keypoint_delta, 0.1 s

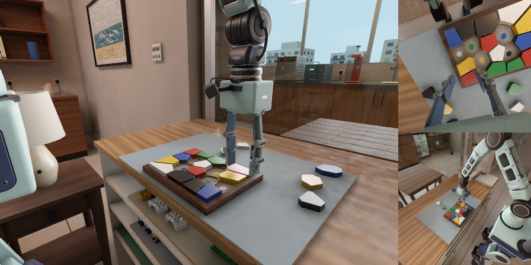R 96 202 439, 0 100 0, -62 0 79, 59. Base. Camera 271, -1 29 96, 100 2 0

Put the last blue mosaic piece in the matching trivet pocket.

R543498509495501497504501503
